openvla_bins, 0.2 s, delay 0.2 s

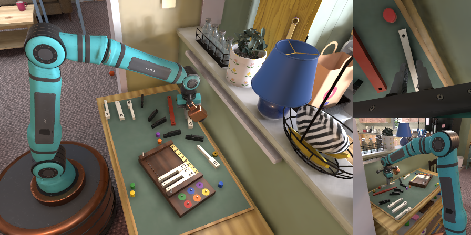R 60 -9 1224, 3 73 69, 100 -6 1, 18. Camera 863, 5 -73 -68

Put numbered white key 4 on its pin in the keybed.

128 128 128 128 128 128 21
